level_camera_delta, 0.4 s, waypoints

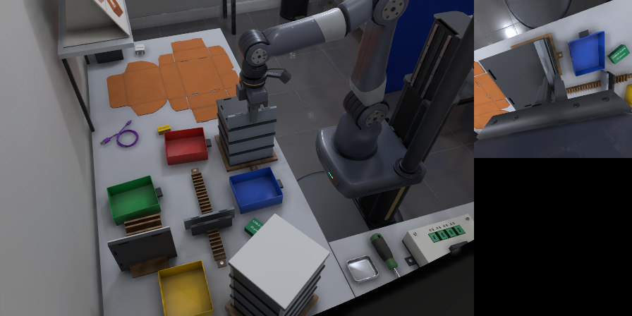R 40 760 822, 0 100 0, 29 0 -96, 10. Base. Camera 969, 0 76 66, 100 1 0

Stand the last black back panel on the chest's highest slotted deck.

R500495501500500500512
